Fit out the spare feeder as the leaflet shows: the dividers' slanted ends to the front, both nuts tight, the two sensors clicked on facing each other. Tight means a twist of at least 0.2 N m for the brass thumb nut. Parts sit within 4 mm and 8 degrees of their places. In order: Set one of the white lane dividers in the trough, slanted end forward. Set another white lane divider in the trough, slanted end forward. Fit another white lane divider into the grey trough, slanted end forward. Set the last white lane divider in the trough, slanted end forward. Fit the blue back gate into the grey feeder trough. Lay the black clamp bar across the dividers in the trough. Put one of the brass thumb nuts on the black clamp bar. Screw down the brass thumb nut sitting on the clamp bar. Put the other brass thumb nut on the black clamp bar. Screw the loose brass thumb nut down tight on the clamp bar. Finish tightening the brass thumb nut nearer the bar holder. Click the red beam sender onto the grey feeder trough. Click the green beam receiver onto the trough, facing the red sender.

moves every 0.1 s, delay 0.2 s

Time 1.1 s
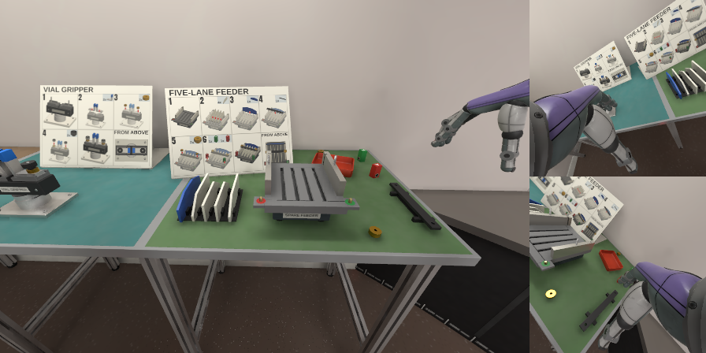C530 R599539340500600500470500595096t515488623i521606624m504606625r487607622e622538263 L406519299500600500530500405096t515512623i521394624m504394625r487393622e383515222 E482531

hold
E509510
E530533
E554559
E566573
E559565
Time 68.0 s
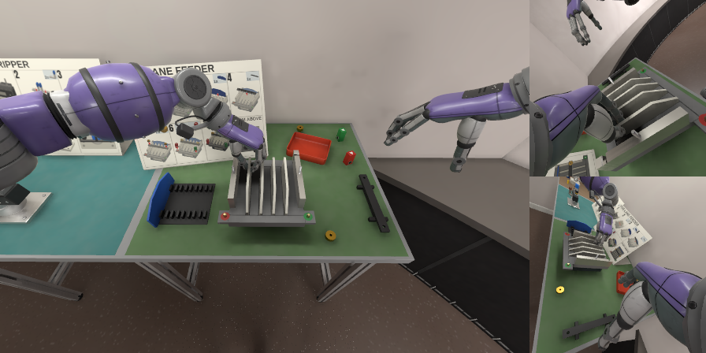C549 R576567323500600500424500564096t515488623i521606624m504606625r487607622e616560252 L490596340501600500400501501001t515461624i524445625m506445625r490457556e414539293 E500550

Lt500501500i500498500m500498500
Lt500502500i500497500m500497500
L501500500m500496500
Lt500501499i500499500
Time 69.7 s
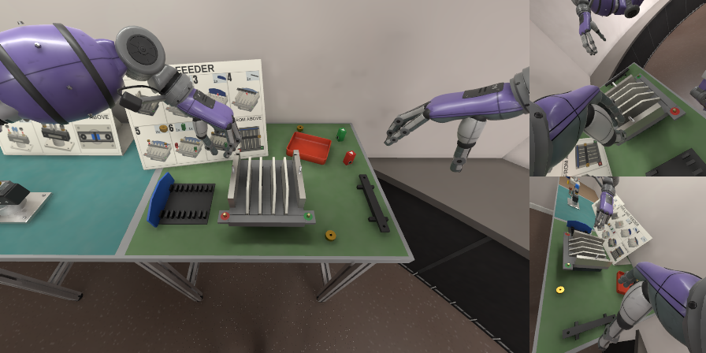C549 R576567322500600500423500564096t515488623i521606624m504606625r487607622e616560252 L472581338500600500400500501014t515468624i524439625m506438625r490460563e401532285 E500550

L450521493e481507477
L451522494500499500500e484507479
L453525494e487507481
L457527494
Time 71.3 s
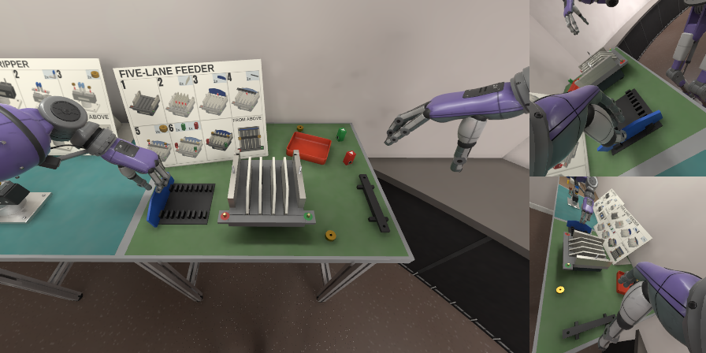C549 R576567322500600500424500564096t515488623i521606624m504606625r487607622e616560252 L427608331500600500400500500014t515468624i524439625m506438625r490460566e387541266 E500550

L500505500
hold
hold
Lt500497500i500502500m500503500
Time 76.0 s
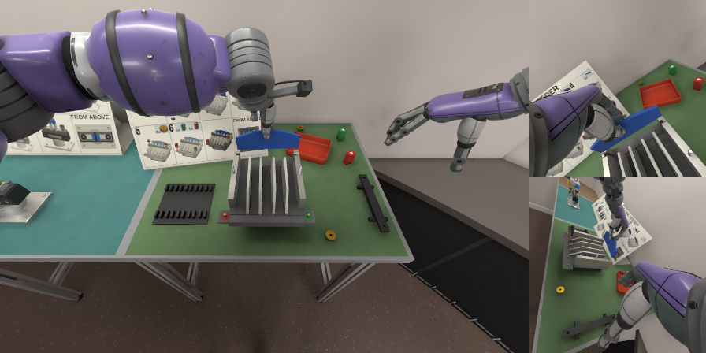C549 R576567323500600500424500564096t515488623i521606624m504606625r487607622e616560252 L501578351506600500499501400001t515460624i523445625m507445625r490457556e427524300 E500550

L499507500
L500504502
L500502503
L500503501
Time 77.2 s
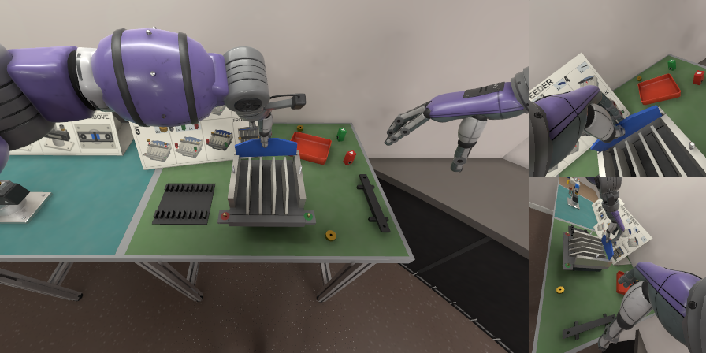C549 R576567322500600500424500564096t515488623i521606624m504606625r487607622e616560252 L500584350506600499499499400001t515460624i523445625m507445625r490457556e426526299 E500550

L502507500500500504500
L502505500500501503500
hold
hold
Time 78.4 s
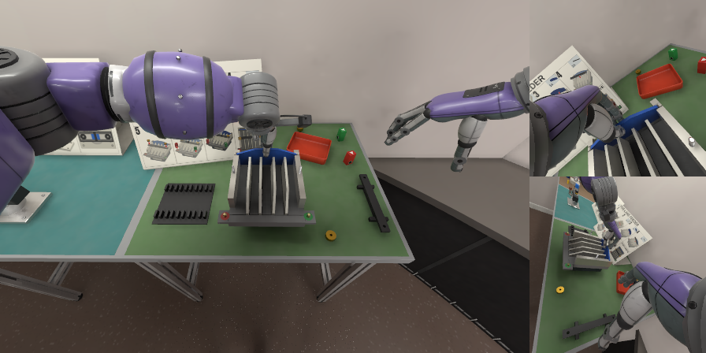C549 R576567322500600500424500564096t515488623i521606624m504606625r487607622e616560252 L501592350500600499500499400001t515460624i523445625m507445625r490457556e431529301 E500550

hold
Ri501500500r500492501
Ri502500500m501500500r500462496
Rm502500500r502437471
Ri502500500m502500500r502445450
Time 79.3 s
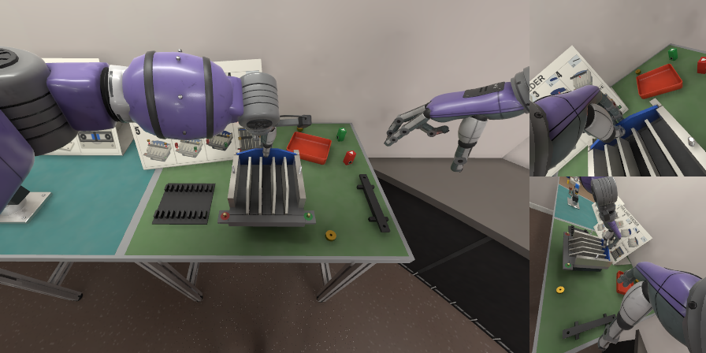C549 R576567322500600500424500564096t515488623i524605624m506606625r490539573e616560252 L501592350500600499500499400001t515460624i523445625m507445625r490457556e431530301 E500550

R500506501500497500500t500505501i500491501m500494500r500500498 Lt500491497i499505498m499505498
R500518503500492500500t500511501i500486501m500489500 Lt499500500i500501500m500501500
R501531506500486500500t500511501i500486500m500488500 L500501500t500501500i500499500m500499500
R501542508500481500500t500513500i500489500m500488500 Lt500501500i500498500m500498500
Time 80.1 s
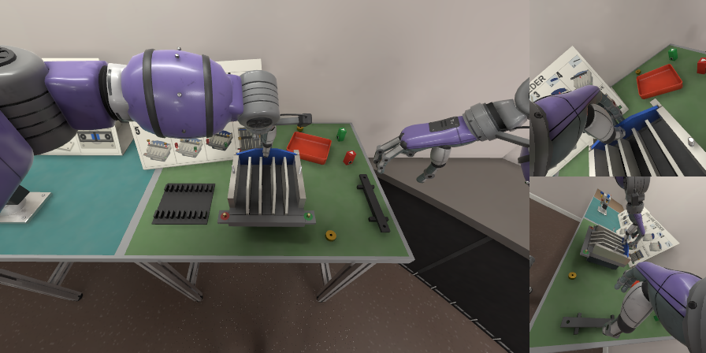C549 R577588326499600500407500537064t515506624i524583625m506588625r490540566e612566253 L501590350500600498500498400006t514463624i524442625m506442626r490457556e430529301 E500550

R500543508500480499500t500510500i500495500m500489500 L459482487500514500500t501504500r500501505e450488478
R500534506500484500500t500502500i500496500m500495500 L450487483500517500500r500501505e442492469
R500523504501489500500t500502500m500496500 L444491480500518500500r500501505e439496460
R500509502m500499500 L445494480499518500500r500501504e445498456
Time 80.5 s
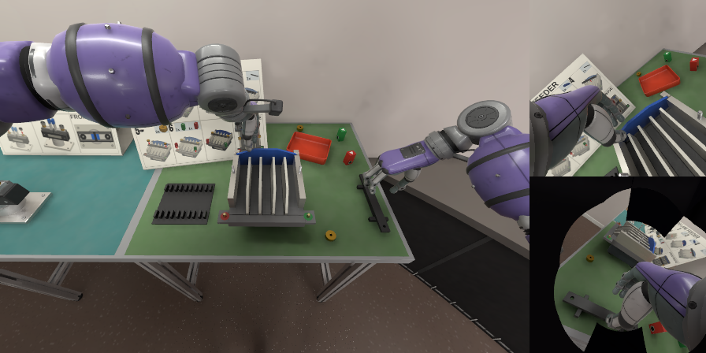C549 R577606329500600500400500510040t515519624i524572625m506575625r490540566e605571260 L491582347500600499488499401015t514467624i524438625m506438625r490458560e417524296 E500550

Rt501510498i499495499m500495498r500500499 L444495480499518500500e451499452
Rt500501500i500499500m500499500r500500501 L444496480499518500500
Rt500508499i500497499m500496499r500500499 L444496481500518500500
Rt499498501i500503501m500502501r500500501 L443497481500518499500
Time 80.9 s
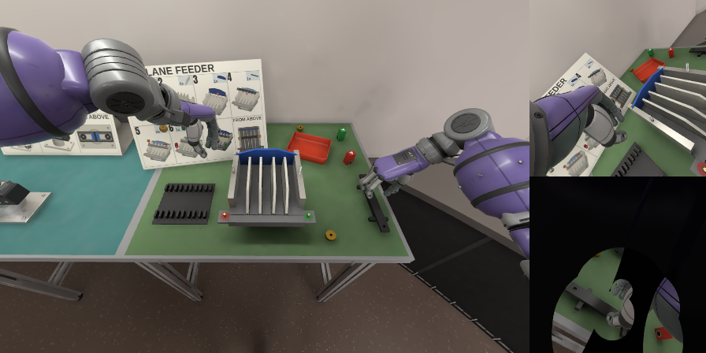C549 R577612331499600500400499500030t516524624i523569625m506570624r490540566e603572263 L464579337499600499458499409016t515468624i524438625m506438625r490459565e393523277 E500550

L445497481499517499500
L444498481499517500500
Rt500498500i500501500 L448499482499517500500
L458499486500514500500
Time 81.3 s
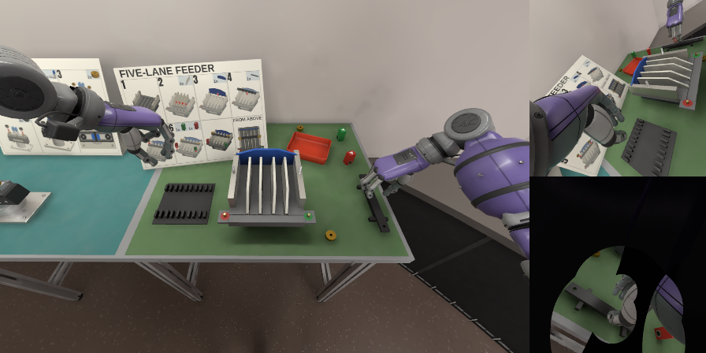C549 R577612331500600500400500500031t515524624i523570626m506571625r490540566e603572262 L440577328500600500436500423016t515468624i524438625m506438625r490459565e379526254 E500550

L471499491500509500500
L487500496
hold
hold
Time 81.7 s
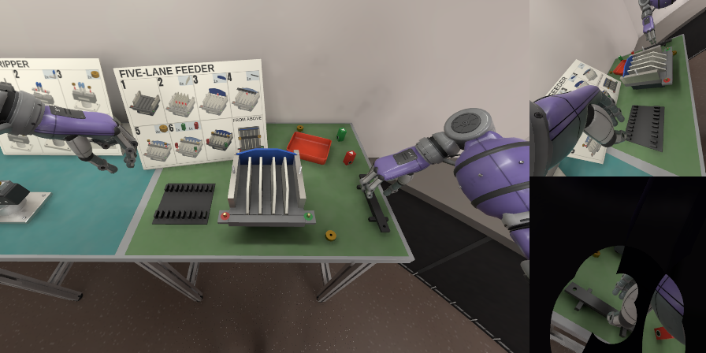C549 R577612331500600500400500500033t515523624i523571626m506571625r490540566e603572262 L424577323501600501423501436016t515468624i524438625m506438625r490459565e376528241 E500550

L500500500
R506501501
R516502504499499500500
R518502504
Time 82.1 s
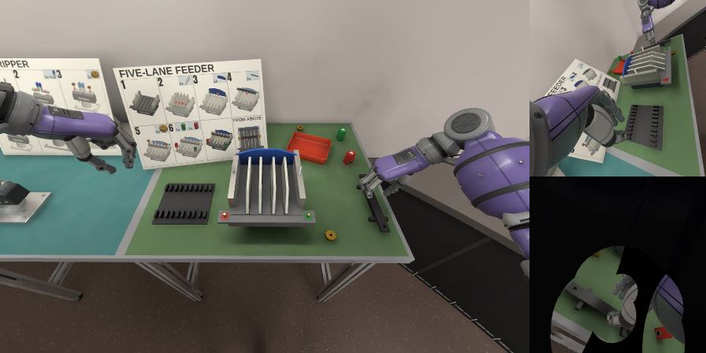C549 R578612331500600500400500500033t515523624i523571626m506571625r490540566e603572262 L424577323500600500423500436016t515468624i524438625m506438625r490459565e376528241 E500550

hold
R502501500
R500500500
hold
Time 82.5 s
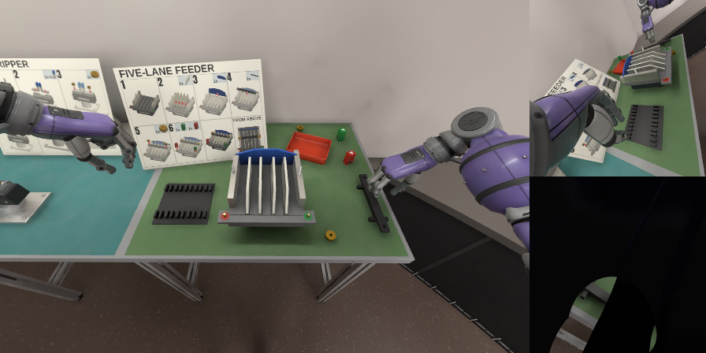C549 R583612332500600499400500499033t515523624i523571626m506571625r490540566e603571264 L424577323500600500424500436016t515468624i524438625m506438625r490459565e376528241 E500550

R500506500
R500516500501501499500
R500521500
R500518500
R501514500t500503500i500497500m500498500
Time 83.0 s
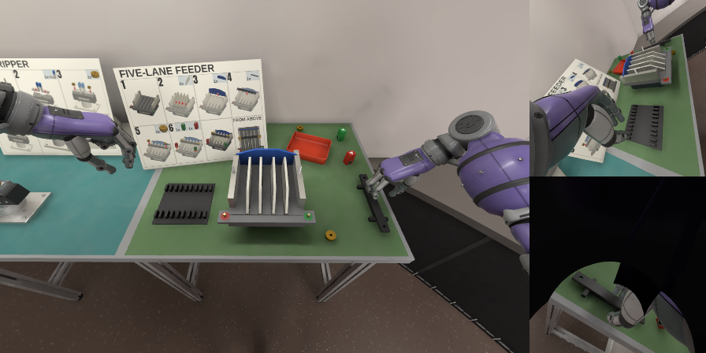C549 R583616332500600500400500500033t515523624i523571626m506571625r490540566e603572264 L424577323500600500423500436016t515468624i524438625m506438625r490459565e376528241 E500550

Rt500505500m500496500
Ri500498501
Rt500504500i500498501m500497501
Rt500504500i500498501m500497501
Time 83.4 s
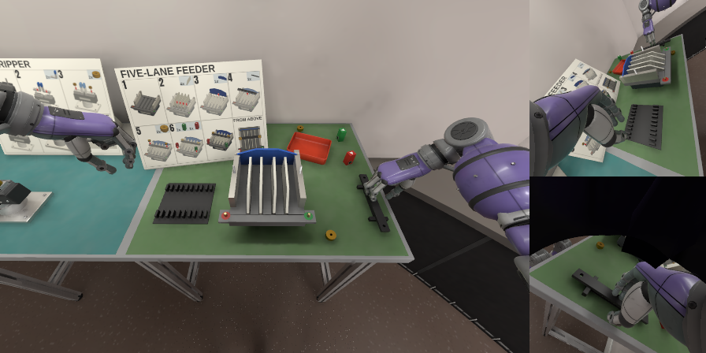C549 R583618333498600501400498500028t515525624i524568624m506568624r490540566e602573265 L424577323500600500423500436016t515468624i524438625m506438625r490459565e376528242 E500550

Rt500504500i500498501m500496501
Rt500504500i500497500
Rt500503500i500497500m500496500
Rt500504500i500496500m500496500
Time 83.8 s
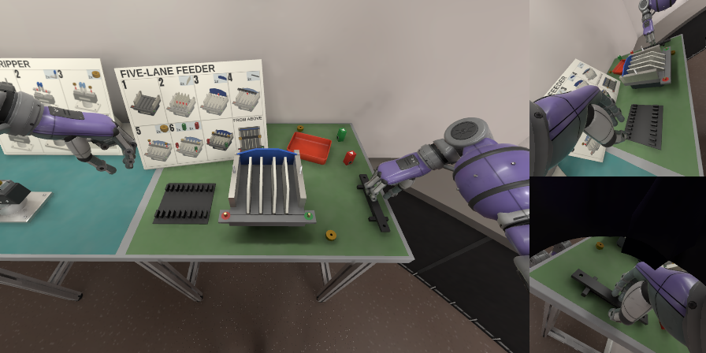C549 R583618333498600501400498500021t515530624i524567625m506565625r490540566e602573265 L424577323500600500423500436016t515468624i524438625m506438625r490459565e376528242 E500550

Rm500496500
Rt500504500m500496500
Rt500504500m500496500
Rm500496500
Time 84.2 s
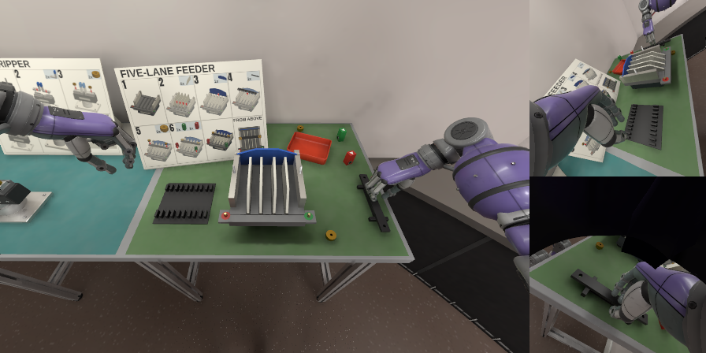C549 R582618333498600501400498500014t515534624i524567625m506561625r490540566e602573264 L424577323500600500423500436016t515468624i524438625m506438625r490459565e376528242 E500550

Rt500504500i499499501m500496501
Rt500504500i499501501m500496501
Rm500496500
Rt500504500m500496500
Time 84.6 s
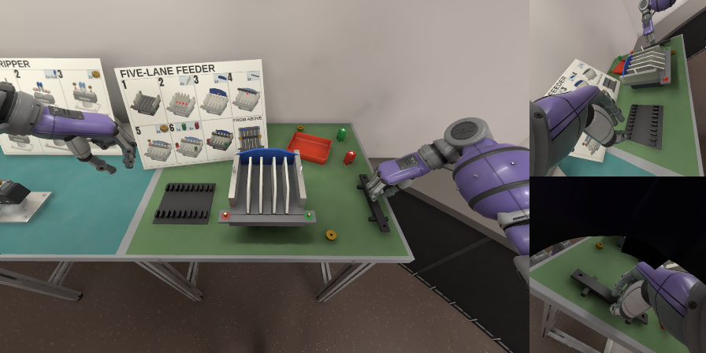C549 R582618333498600501400498500009t515538624i525567625m506556625r490540566e602573264 L424577323500600500423500436016t515468624i524438625m506438625r490459565e376528242 E500550

Rt500505498i499496500m500498499r500500499
Rt501514495i499491499m500494497r500500497
Rt502522490i498486497m499490494
Rt502518492i498488497m499491495r500500497
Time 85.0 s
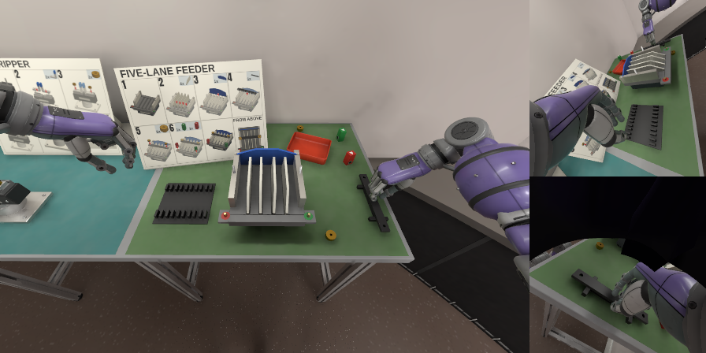C549 R583618333498600500400498500002t516542624i524568625m506552625r490540566e602573265 L424577323500600500423500436016t515468624i524438625m506438625r490459565e376528242 E500550

Rt499505498i499493499m500496498r500500497
Rt498490504i500500501m501504503r500500497
Ri500500501m501505503r500500497
Rr500501497
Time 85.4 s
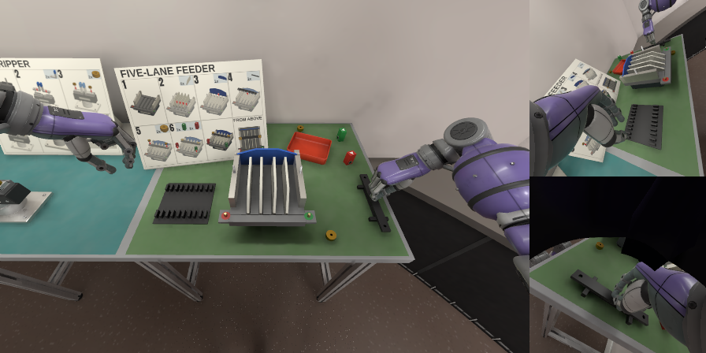C549 R582618332498600500400498500000t518555619i523564624m505546622r490540563e602573264 L424577323500600500423500436016t515468624i524438625m506438625r490459565e376528242 E500550

Rr500501499
Rr500501500
hold
Rr500500501
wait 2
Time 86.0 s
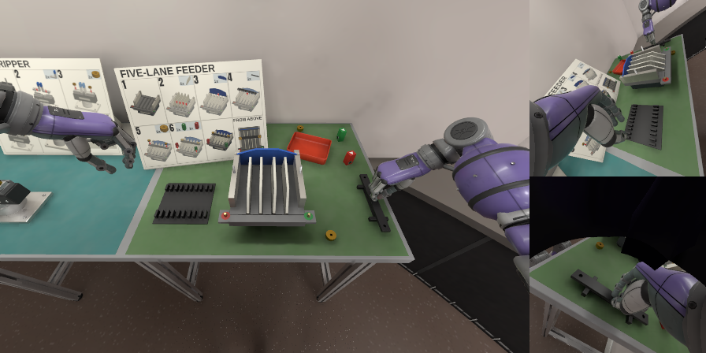C549 R583618333498600500400498500000t518549622i524565624m506548623r490541560e602573264 L424577323500600500423500436016t515468624i524438625m506438625r490459565e376528242 E500550

R503503499500501498500t497494502i500500501m500505502r500500501
R502493499500503498500t497486502i500502501m501512502r500500503
R496486498500506498500t497477503i500505501m500518502r500499505
R490483496500508499500t498477501i500506500m500520501r500499505
R492490496t499485500
R497497499500502500500t500493500
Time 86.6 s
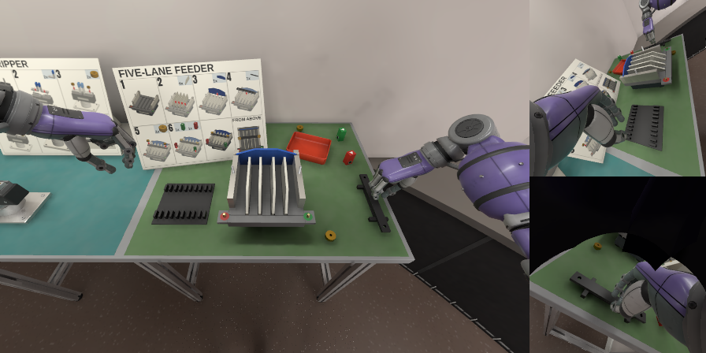C549 R582615332500600500400500505009t516538624i524566625m506558625r490541563e603572262 L424576323500600500423500436016t515468624i524438625m506438625r490459565e375528241 E500550

hold
hold
R499508500500498500500
R498515500500497500500
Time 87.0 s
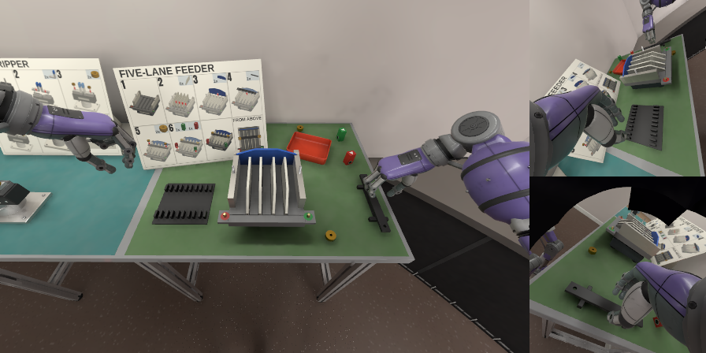C549 R580612331500600500401500510033t515523624i524571625m506571625r490540566e604573260 L424577323500600500423500436016t515468624i524438625m506438625r490459565e376528241 E500550

R499517500
R500515500500499500500
R500512500
R500509500
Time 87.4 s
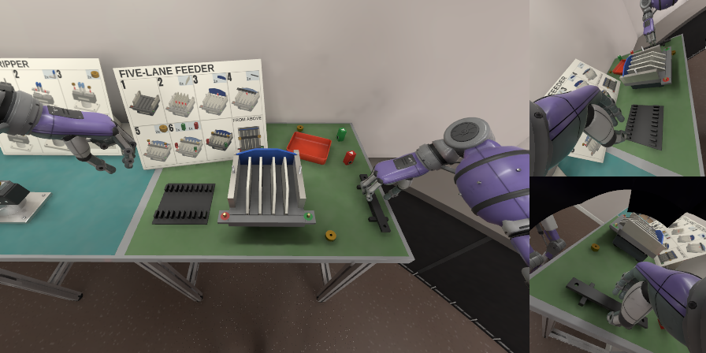C549 R579617331500600500400500507033t515523625i524571625m506571625r490540566e603574260 L424577323500600500424500436016t515468624i524438625m506438625r490459565e376528241 E500550

R500506500
hold
hold
Rt500504500i500498500m500497500
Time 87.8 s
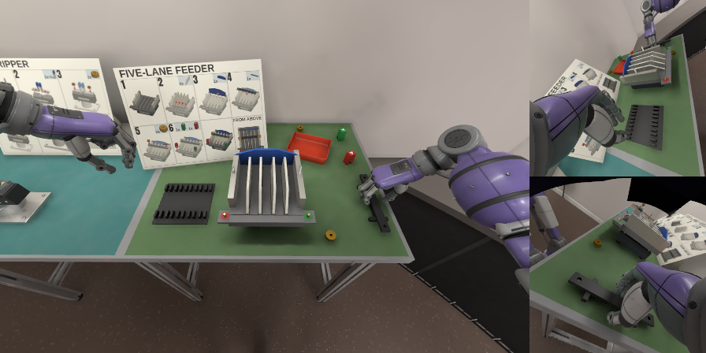C549 R580621331500600500400500507033t515523625i524571625m506571625r490540566e602575261 L424577323500600500423500436016t515468624i524438625m506438625r490459565e376528241 E500550

Rt500506500i500496500m500495500
Rt500506500
Rt500505500i500496500m500495500
Rt500505500i500496500m500495500
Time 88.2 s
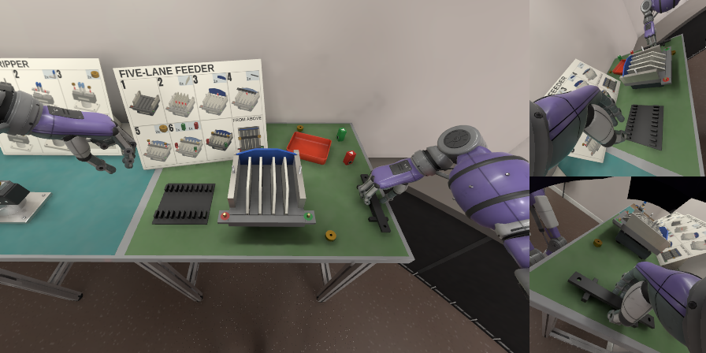C549 R579621331500600500400500507026t515527625i524568625m506568625r490540566e602575261 L424577323500600500423500436016t515468624i524438625m506438625r490459565e376528241 E500550

Rt500504500i500496500m500495500
Rt500500499i500496501m501500500
Rt500502499i500501500m500498499
Rt501512497i499496499m500494498r500500499
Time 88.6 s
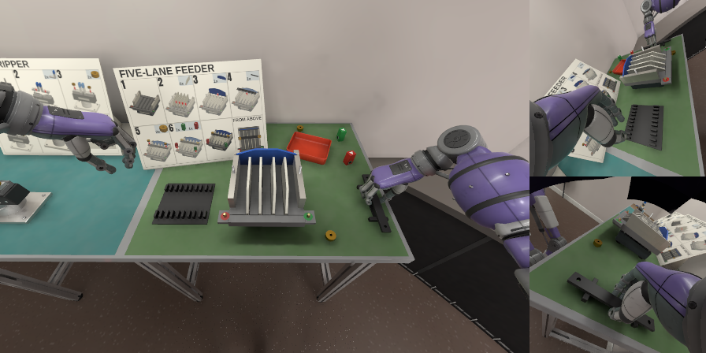C549 R579621331500600500400500507019t515530625i524565625m506565626r490540566e602575261 L424577323500600500423500436016t515468624i524438625m506438625r490459565e376528241 E500550

Rt502522493i499492497m499490496r500500497
Rt503527490i498488496m499487494
Rr500500497
Rt502524491i498487496r500500497
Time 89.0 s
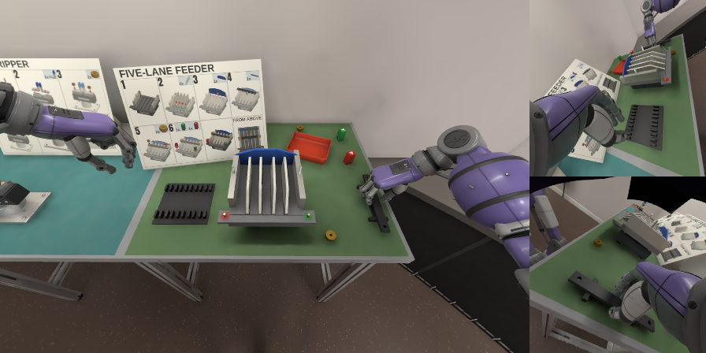C549 R580621331500600500400500507017t515532624i524564625m506564626r490540564e602575261 L424577323500600500423500436016t515468624i524438625m506438625r490459565e376528241 E500550

Rm500487495
Rr500500497
hold
Ri499488496r500501497
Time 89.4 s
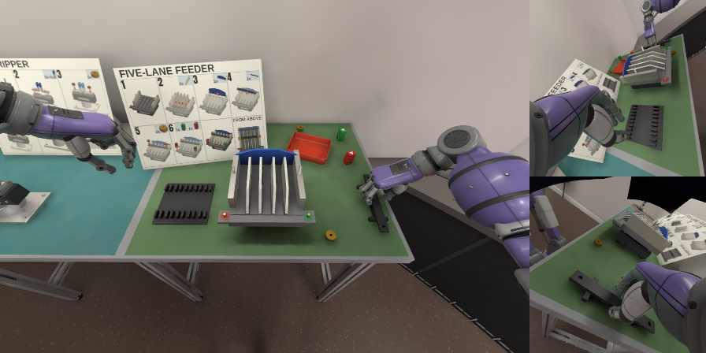C549 R580621331500600500400500507016t516532624i523564625m506564625r490540561e602575261 L424577323500600500423500436016t515468624i524438625m506438625r490459565e376528241 E500550

R500498500
R499488500500502500500
R498475500500506500500r500501498
R492462500500513500500
R485453500500520500500
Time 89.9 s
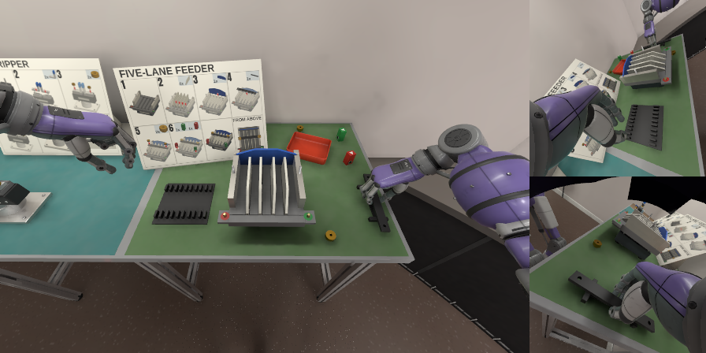C549 R579619331500600500400500508016t516532624i524564625m506564625r490541558e602575260 L424577323500600500423500436016t515468624i524438625m506438625r490459565e376528241 E500550

R474452501500524500500r500501499
R464455501500525500500
R457462501500525501500
R452466502500526501500
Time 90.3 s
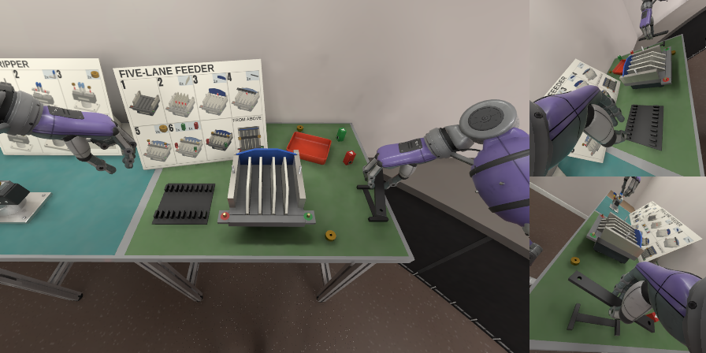C549 R573600331501600500406501534016t516532624i524564625m506564625r490542556e606572257 L424577323500600500423500436016t515468624i524438625m506438625r490459565e376528241 E500550

R448472502499526501500
R446476502500526501500
R445481502500525501500
R443484502500525501500e460508535
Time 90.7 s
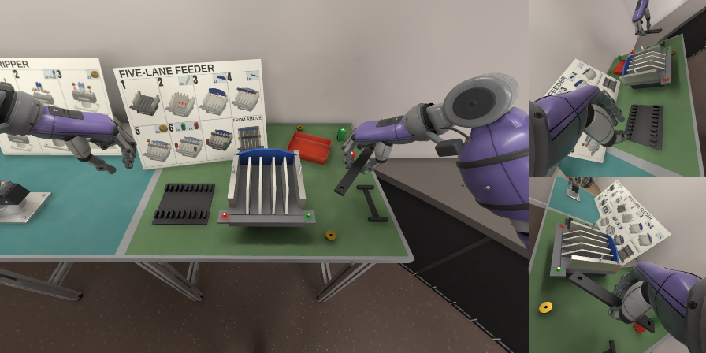C549 R552585332501600500426501567016t516532624i524564625m506564625r490543556e603573262 L424577323500600500423500436016t515468624i524438625m506438625r490459565e376528241 E500550

R443489502500525500500e452508536
R443493502500525500500
R443498502500525500500
R444504502500525500500
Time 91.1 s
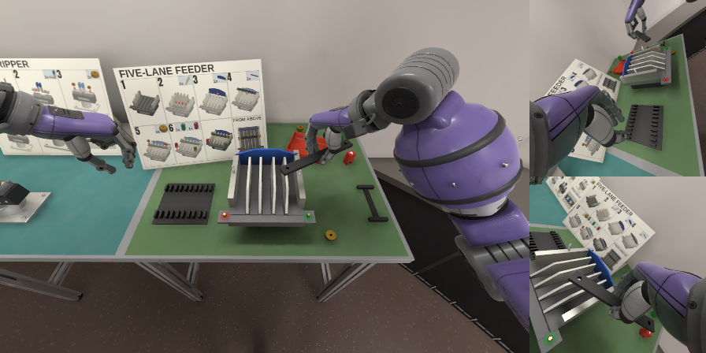C549 R528579333501600500456501590016t516532624i524564625m506564625r490543556e586576276 L424577323500600500423500436016t515468624i524438625m506438625r490459565e376528241 E500550

R457513501500521500500
R471518500501516500500e474504504
R486514500501509500500e490501501
hold
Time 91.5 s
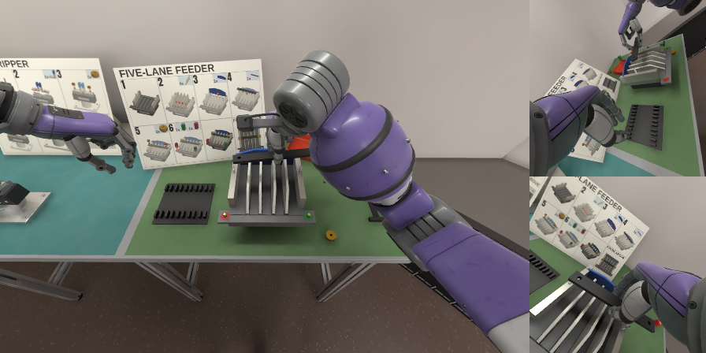C549 R505580333500600499490501599016t516532624i524564625m506564625r490543556e564577286 L424577323500600500424500436016t515468624i524438625m506438625r490459565e376528241 E500550

hold
hold
R501503499500501500500
R501506499500502500500
